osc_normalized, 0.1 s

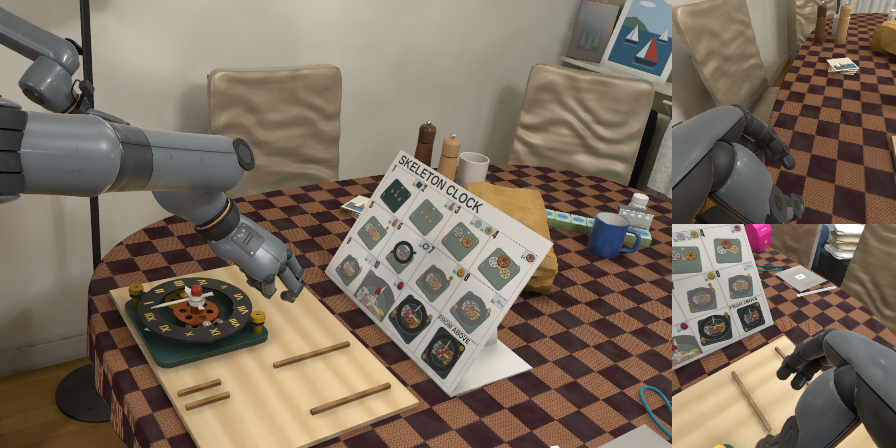R 499 -355 194, 36 37 -85, 47 -86 -17, 61, tips 16 8 124, 27 85 125, 6 86 124, -13 40 67. L 496 167 175, 18 -51 -84, -87 -48 10, 13, tips 16 -26 123, 25 -67 125, 6 -43 74, -13 -40 67. Base. Camera -12 -1092 736, 59 68 -44, 79 -61 11

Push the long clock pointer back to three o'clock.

done
